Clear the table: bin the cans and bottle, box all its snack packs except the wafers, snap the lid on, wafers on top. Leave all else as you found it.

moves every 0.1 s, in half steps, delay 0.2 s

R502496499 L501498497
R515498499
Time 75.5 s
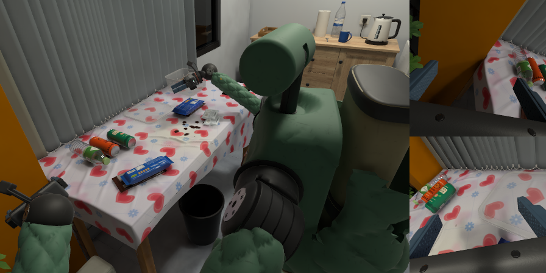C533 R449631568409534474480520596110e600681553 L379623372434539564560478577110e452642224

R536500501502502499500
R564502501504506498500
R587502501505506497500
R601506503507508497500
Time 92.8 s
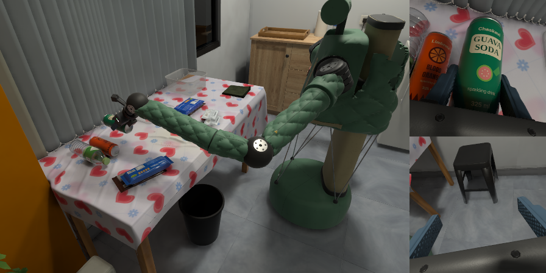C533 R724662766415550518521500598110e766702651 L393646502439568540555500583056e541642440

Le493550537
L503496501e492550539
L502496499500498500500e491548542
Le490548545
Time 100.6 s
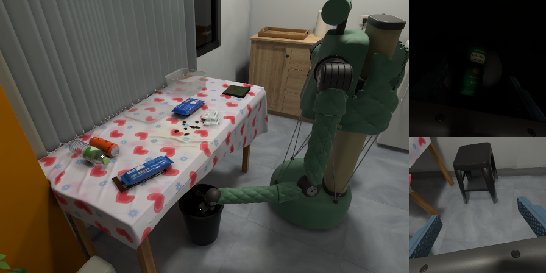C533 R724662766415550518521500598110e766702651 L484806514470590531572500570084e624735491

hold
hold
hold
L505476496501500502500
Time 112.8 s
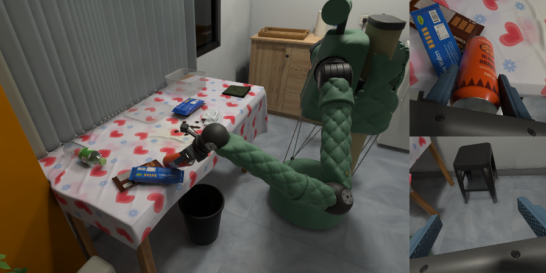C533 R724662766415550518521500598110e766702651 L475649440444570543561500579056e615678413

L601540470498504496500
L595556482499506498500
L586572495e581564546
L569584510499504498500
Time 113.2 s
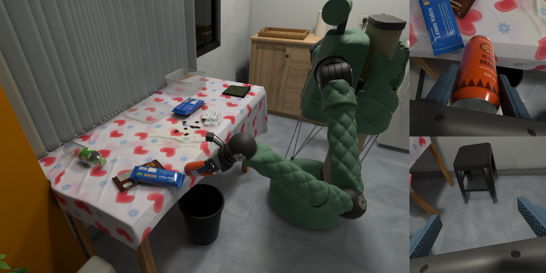C533 R724662765415550518521500598110e766702651 L497655433446571544563500577056e632688418

L554596521499504498500
L539598530500504500500
L529598537502504499500
L521600541e549544552
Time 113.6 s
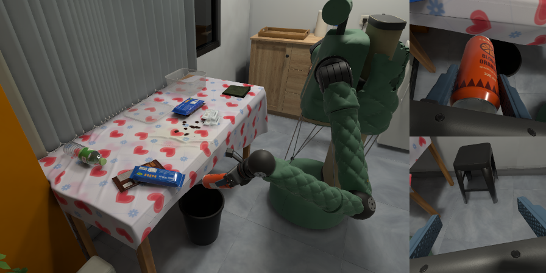C533 R724662765415550518521500598110e766702651 L510674435447572546566500575056e647700429

L518600542500502500500e543542555
L514600544500502500500e543538553
L515600546500504500500e541534549
L517602545e542532551
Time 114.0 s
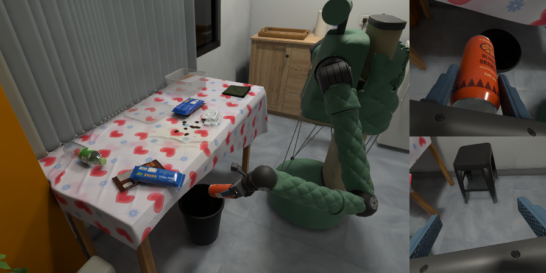C533 R724662765415550518520500598110e766702651 L515695444448571547567500574056e657708440

L516598543500502500500e539528550
L516600543500502500500e536526549
L514602544500502500500e534526548
L514602544500502500500e530524550
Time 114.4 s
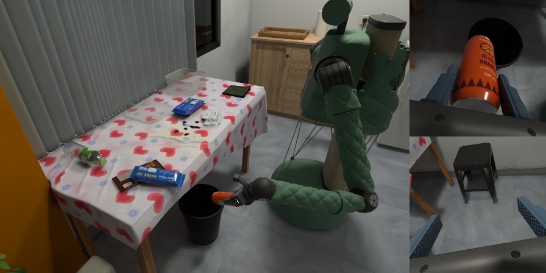C533 R724662766415550518521500598110e766702651 L518717453449571549569500573056e665715450

L514602544500502500500e528522551
L511600548500502500500e523522549
L502600552500504500500e513524547
L492592557e498524543
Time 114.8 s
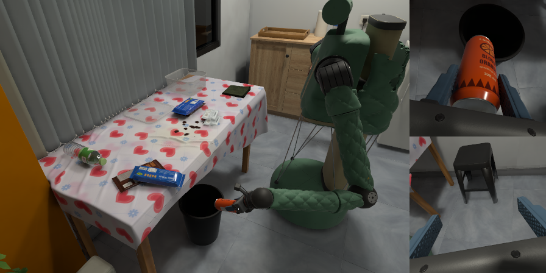C533 R724662766415550518521500598110e766702651 L521739463450571550570500571056e671720461

L481586562496502497500e487524542
L467578571e470526540
L453562573496500497500e456526538
L440548575496500495500e442528536
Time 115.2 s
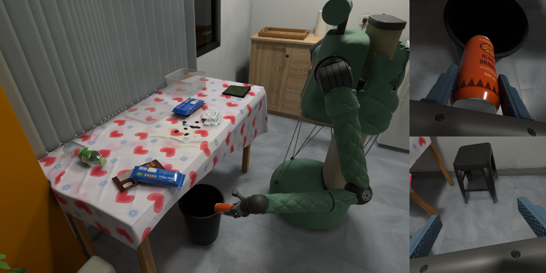C533 R724662766415550518521500598110e766702651 L519758476451572550572500570056e668725470

L430540577495500494500e429526533
L429534575492500493500e426524531
L430536573489500490500e420520531
L435546568483500484500e413518530
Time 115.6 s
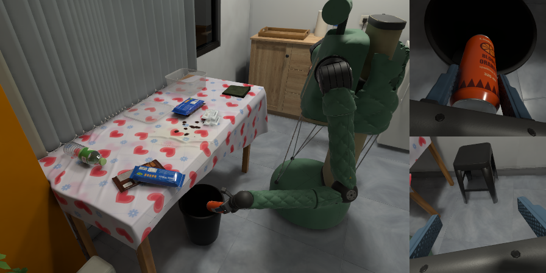C533 R724662766415550518520500598110e766702651 L506769492454575548572500570056e654731477

L441560559482500480500e413514528
L453580546483500482500e425510529
L467592533484500485500e441508530
L475596527486500489500e450506530
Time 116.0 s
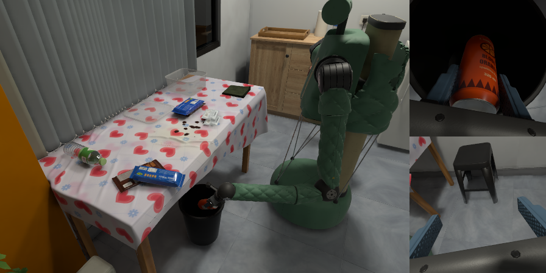C533 R724662766415550518520500598110e766702651 L492781506463585538572500570056e636734484

L480590523489500490500e456506528
L484568517491500491500
L489540510493500494528
L496516502
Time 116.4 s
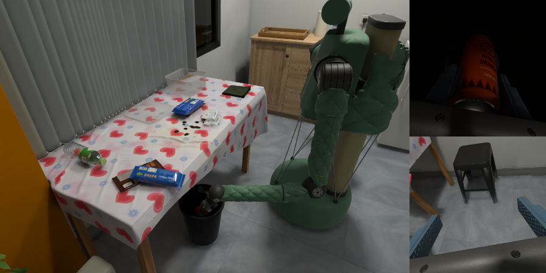C533 R724662766415550518520500598110e766702651 L487800512471591530572500569056e627735489

hold
hold
hold
hold
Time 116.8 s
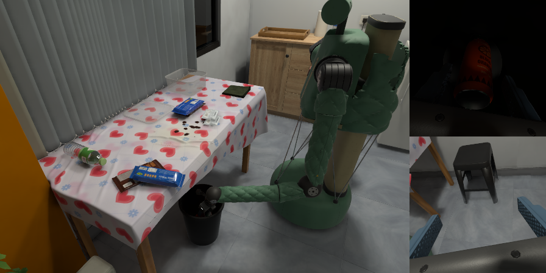C533 R724662766415550518521500598110e766702651 L486804512473592528572500570084e625735490

hold
hold
hold
hold
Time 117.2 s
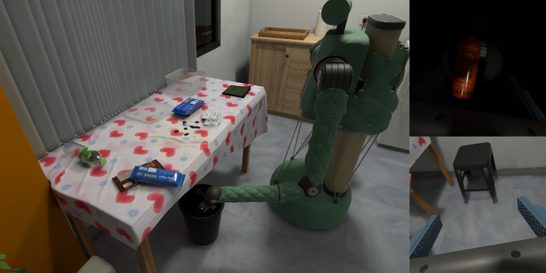C533 R724662766415550518521500598110e766702651 L486804512473592528572500570084e625735490

L497500499
hold
L499500498
hold
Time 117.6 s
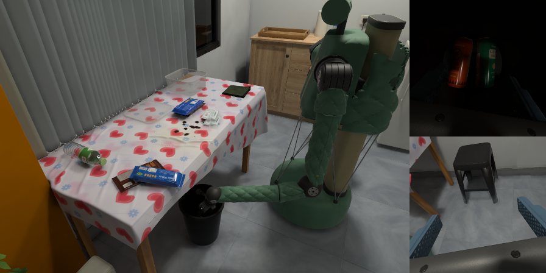C533 R724662766415550518521500598110e766702651 L486804512473592528572500570084e625735490

hold
hold
hold
hold
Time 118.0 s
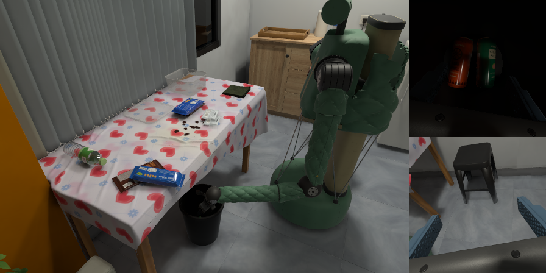C533 R724662766415550518521500598110e766702651 L486804512473592528572500570084e625735489

hold
hold
hold
hold
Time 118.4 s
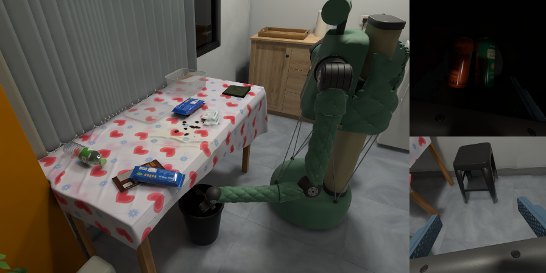C533 R724662766415550518521500598110e766702651 L486804512473592528572500570084e625735489

hold
hold
hold
hold
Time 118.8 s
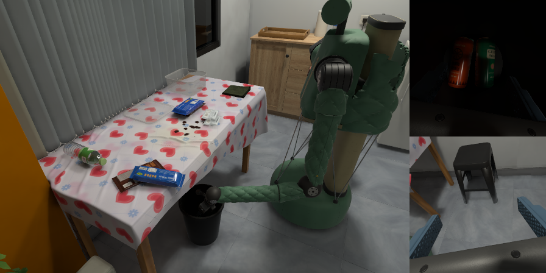C533 R724662766415550518521500598110e766702651 L486804512473592528572500570084e625735489

hold
L505478496504500503500
L510452489507500506500e526500490
L517426481509500509500e540498481
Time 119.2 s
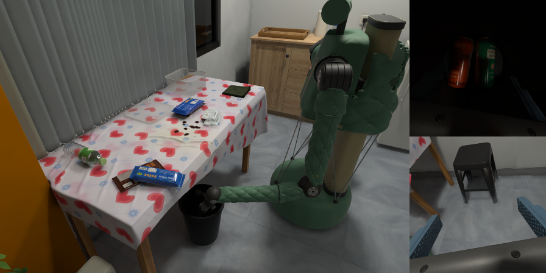C533 R724662766415550518521500598110e766702651 L486804512472592528572500570084e626735489

L522408476512498512500e548496475
L527398472515500513500e554492470
L535402466516500515500e559490470
L548418451517500518500e576488469
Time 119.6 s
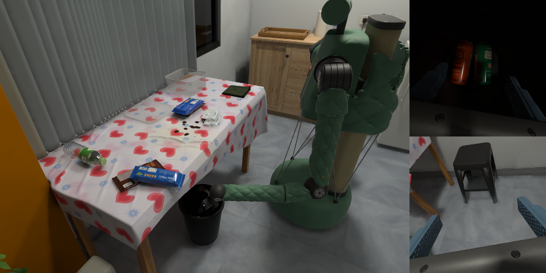C533 R724662766415550518521500598110e766702651 L490787508466587535571500570084e636734484

L560436439520500519500e589486469
L568452428518500516500e589482469
L572458424515500513500e585478469
L568458424509500509500e575476467
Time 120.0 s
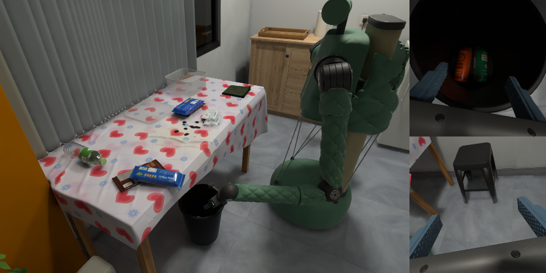C533 R724662766415550518521500598110e766702651 L501771497456578545571500570084e653731477

L563452424505500506500e565474465
L548438424504500503500e547474460
L535424428504500503500e531474459
L517412437503498501500e513476456
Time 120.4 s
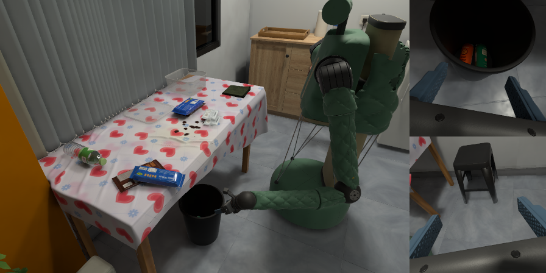C533 R724662766415550518521500598110e766702651 L515761481451572549571500570084e667725470

L506406442e501476455
L491402449500498500500
L485402454500498500500
L480400458500498500500e469480453
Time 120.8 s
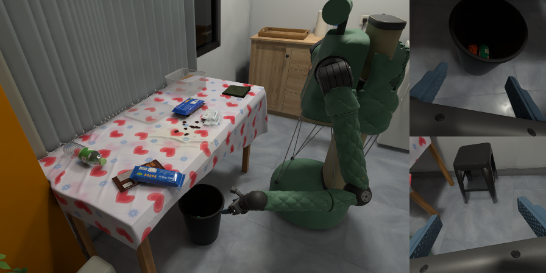C533 R724662766415550518521500598110e766702651 L518742468450571549570500571084e667720460

L480398458500498500500e465480454
L480398458500498500500e463478454
L480398457500498500500e461474450
L479398459500498500500e459472451
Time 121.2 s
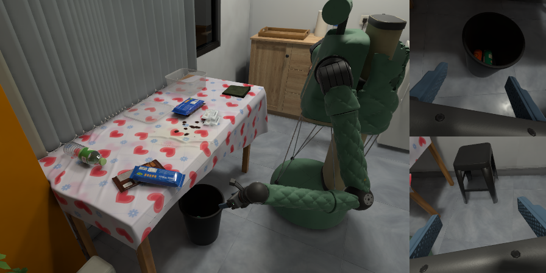C533 R724662766415550518521500598110e766702651 L514721458449571549569500572084e660716450

L479398459500496500500e457470452
L480398458e455468451
L481400460499498498500e453466452
L479396459499498498500
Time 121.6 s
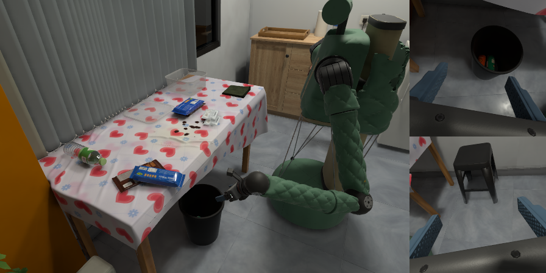C533 R724662765415550518521500598110e766702651 L510700449448571547567500574084e651709439

L477396460500498500500
L470400465500498500500
L463400469500496500500
L450400473e426450455
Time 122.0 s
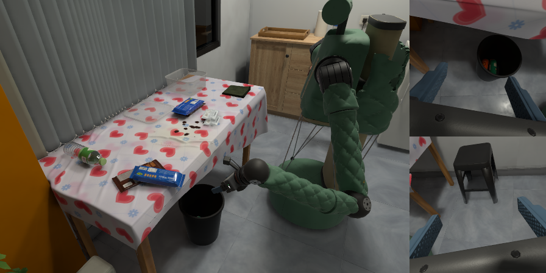C533 R724662765415550518521500598110e766702651 L505676439448572547566500575084e640700429

L440410482500496500497
L424414489
L415426498500496500500
L407436509499496503500
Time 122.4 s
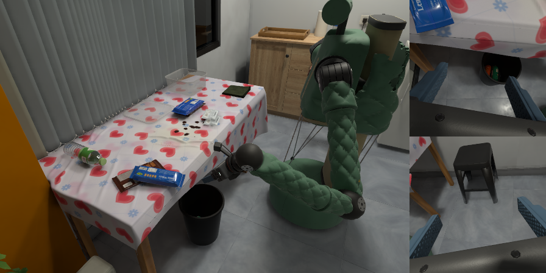C533 R724662765415550518521500598110e766702651 L495658435447572545564499576081e624688419

L403448515
L398458522501498502500e421440482
L396468527501496502500e422442488
L394474532e423442492
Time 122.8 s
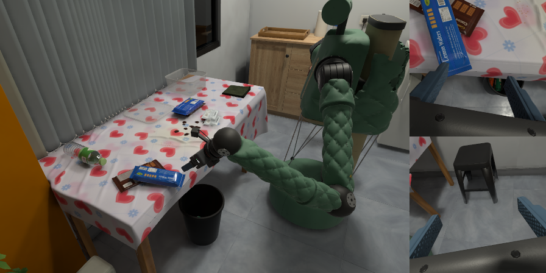C533 R724662765415550518520500598110e766702651 L475646436446572544563500578081e607674413

L396476533502496504500
L402478531
L410480529e438436494
L418482528499498503500
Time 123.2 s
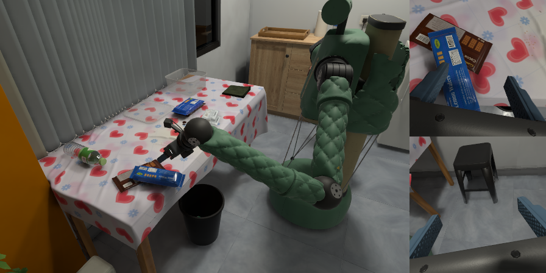C533 R724662766415550518520500598110e766702651 L452641442444571544561499579081e591661411

L422482526
L423482525502496504500
L423482525
L421484529e420502551
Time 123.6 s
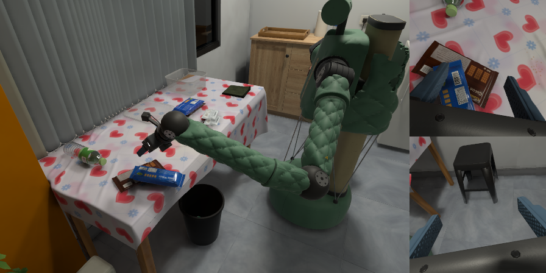C533 R724662766415550518521500598110e766702651 L435638447444571543560500580081e577651413

L416482529499498503500e409516570
L412482533e401520585
L408480535501498502500e401508586
L402478535501496502500e404486583
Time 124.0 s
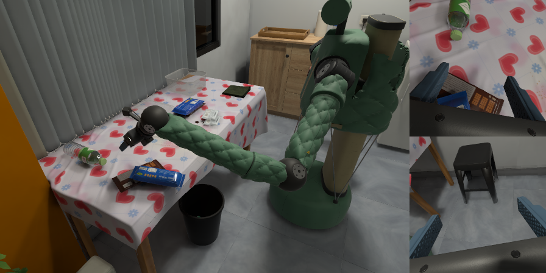C533 R724662766415550518520500598110e766702651 L417634452442570542559500581081e559652427

L395478536e404468583
L398478537499498503500e410460582
L404478536499498503500e419456580
L423482530499496503500
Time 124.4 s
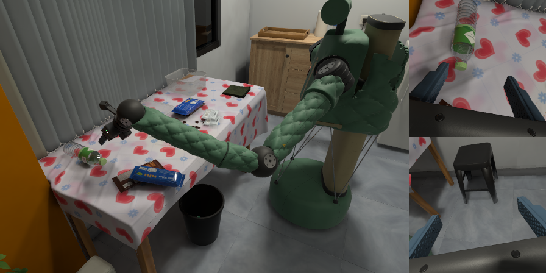C533 R724662766415550518520500598110e766702651 L396631458441569542558499582081e539646444

L447486523
L473490513
hold
hold
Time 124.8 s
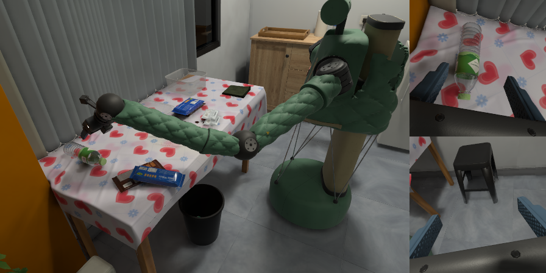C533 R724662766415550518520500598110e766702651 L382628462440569541556499583081e529639453

hold
hold
hold
L503494505
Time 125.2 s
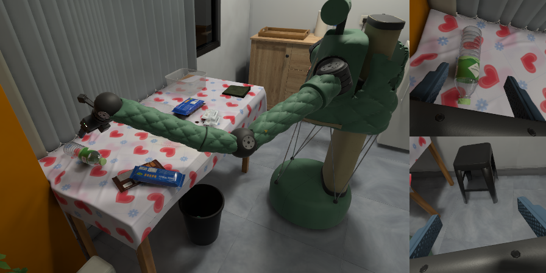C533 R724662765415550518521500598110e766702651 L381628463440569541556500583081e529639454

L504492505
hold
hold
hold
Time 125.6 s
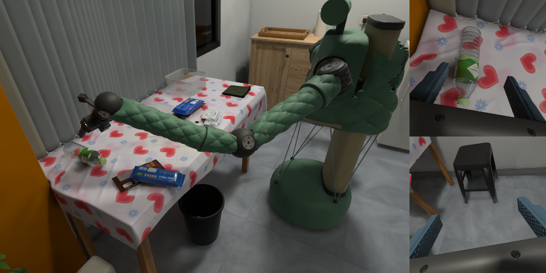C533 R724662766415550518521500598110e766702651 L381627463440569541556500583081e529639454

L497514504501498502497
L489534505
L480558505500496500500
L476570505500492500500
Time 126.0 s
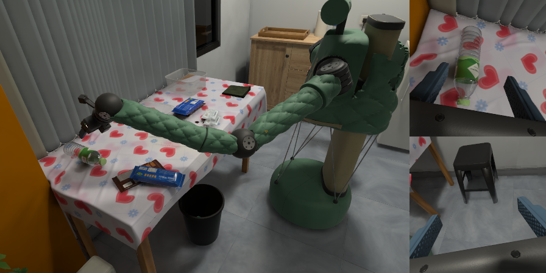C533 R724662766415550518521500598110e766702651 L380631464439568541555500583078e529641454

L473584508500492500500
L471586509500492500500e489528534
L468578511500492500500
L464572517
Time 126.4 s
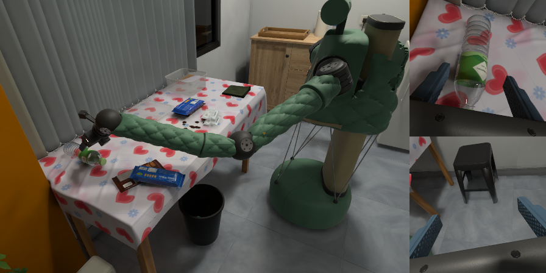C533 R724662765415550518521500598110e766702651 L374649465437568538551500586078e528646459

L463554520
L466540523498498501500
L473526517
L482518513
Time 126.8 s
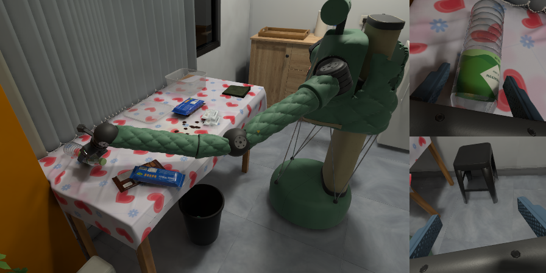C533 R724662766415550518521500598110e766702651 L365662469436568536549500587078e523645467

L490506507
hold
hold
L503494501500500500477
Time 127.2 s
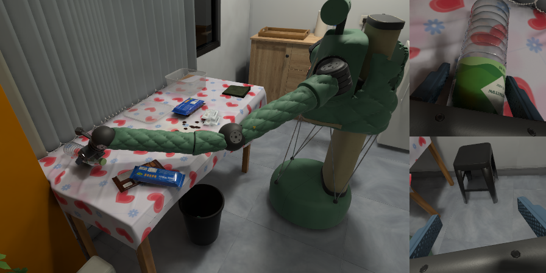C533 R724662766415550518520500598110e766702651 L362665470436568536549500587078e521643471

hold
L504494503
hold
L503492501
L503474501
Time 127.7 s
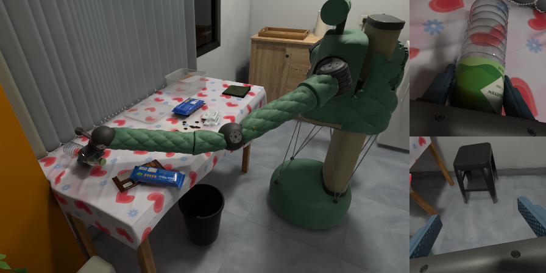C533 R724662766415550518521500598110e766702651 L363665470436568536549500587060e521643471

L503450501500500500495
L503424501
L503414501
L503424501
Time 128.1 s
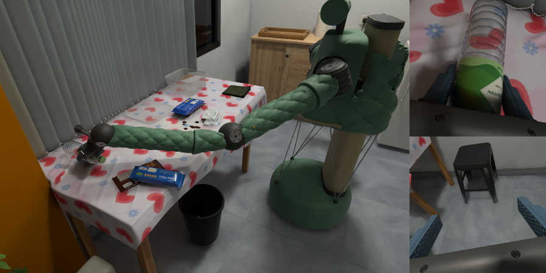C533 R724662766415550518521500598110e766702651 L362659470436568536549500587059e520640470

L503444501
L503470501
L502486499
hold
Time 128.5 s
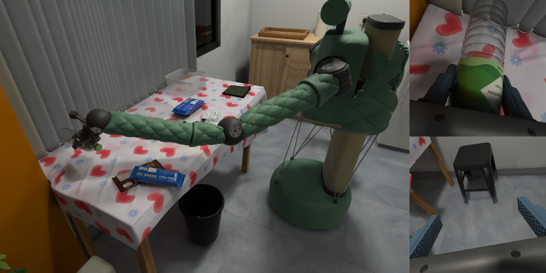C533 R724662766415550518521500598110e766702651 L363645470436568536549500587059e519634469

hold
L524494495500502500500e513524490
L550492490e531550463
L578494479500504500500e555566434
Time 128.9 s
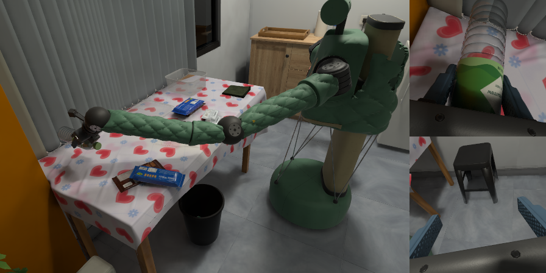C533 R724662766415550518521500598110e766702651 L363645470436568536549500587059e520636468

L595492477500508500500e569562421
L607492474500508500500e576558418
L612492474499508498500e581550418
L612492474501508497500e581538420
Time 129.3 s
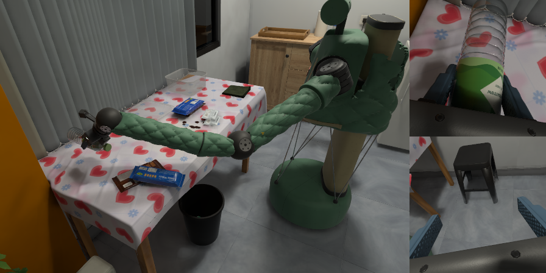C533 R724662765415550518521500598110e766702651 L379644466437569537551501586059e535650452

L612492474501508497500e583530423
L610492475500508500500e584522425
L612494474500508500500e588516425
L613492473501508497500e590510429
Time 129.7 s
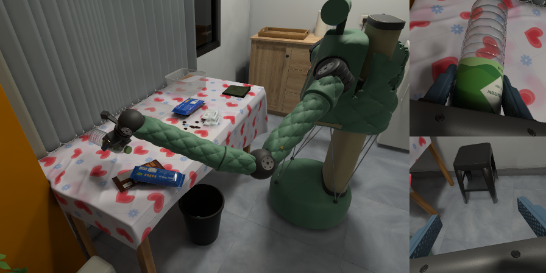C533 R724662765415550518521500598110e766702651 L402644460439569540555501583059e553657434

L610492475501508497500e583516446
L606494476499508498500e581520455
L603496475499508498500e581516457
L601494475501508497500e580510458
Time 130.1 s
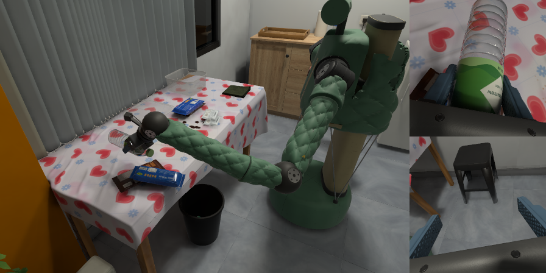C533 R724662765415550518521500598110e766702651 L426643454442569542559501580059e572661421

L603492475501508497500e580514464
L603492475499508498500e576526478
L609494473499508498500e577534486
L612496474499508498500e574540492
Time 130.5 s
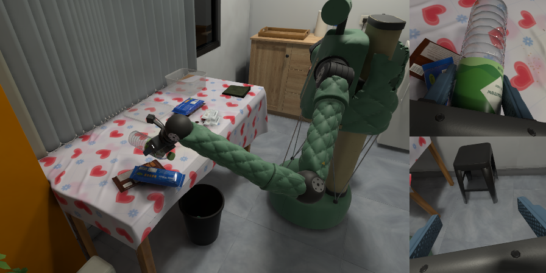C533 R724662765415550518521500598110e766702651 L447642449444570545563501577059e589664414

L612494474499506498500e570544498
L613494473499506498500e568546503
L611494472499508498500e563542508
L611498472500508496500e565544511
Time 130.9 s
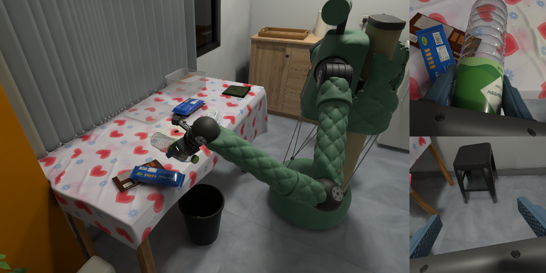C533 R724662765415550518521500598110e766702651 L469641443446570547567501575059e604674414

L612504474500508496500
L611516478499510498500
L606530481499510498500
L596550488499510498500
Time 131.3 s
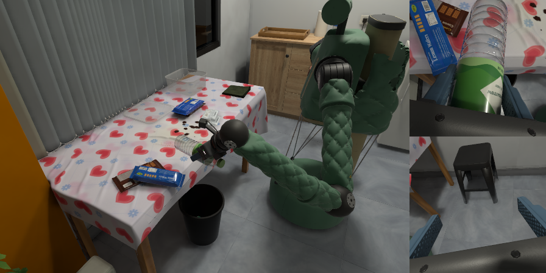C533 R724662765415550518521500598110e766702651 L493642437450571549571500571059e619684417

L585568493501510497500
L567584502501508497500
L548596508500508500500e565556549
L531606514500508500500e568540536
